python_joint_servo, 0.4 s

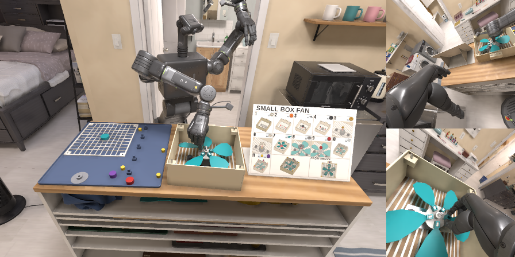R joints 120 14 -126 79 86 -77 105, 600 -140 93, 0 0 -100, 71 -70 0, 1, tips 16 34 124, 17 56 126, 6 45 63, -10 43 56, -22 42 51. L joints 17 135 46 105 133 -91 42, 261 238 442, 0 0 -100, -100 0 0, 96, tips 15 12 123, 21 -106 124, 4 -106 125, -13 -107 122, -28 -104 102. Torso joints 274. Base. Camera 1227 -461 640, -76 35 -55, 39 92 3
right.servo_j([2.103, 0.250, -2.197, 1.374, 1.495, -1.345, 1.837])
right.gripper.move(0.001)
right.move_thumb(0.016, 0.034, 0.124)
right.move_index(0.017, 0.056, 0.126)
right.move_middle(0.006, 0.045, 0.063)
right.move_ring(-0.010, 0.043, 0.056)
right.move_little(-0.022, 0.042, 0.051)
left.servo_j([0.294, 2.355, 0.808, 1.828, 2.315, -1.596, 0.737])
left.gripper.move(0.096)
left.move_thumb(0.015, 0.012, 0.123)
left.move_index(0.021, -0.106, 0.124)
left.move_middle(0.004, -0.106, 0.125)
left.move_ring(-0.013, -0.107, 0.122)
left.move_little(-0.028, -0.104, 0.102)
torso.move(0.274)
base.move(0.000, 0.000, 0.000)

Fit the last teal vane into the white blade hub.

right.servo_j([2.085, 0.251, -2.197, 1.376, 1.479, -1.340, 1.849])
right.gripper.move(0.000)
right.move_thumb(0.019, 0.050, 0.119)
right.move_index(0.019, 0.040, 0.119)
right.move_ring(-0.011, 0.042, 0.056)
right.move_little(-0.021, 0.041, 0.051)
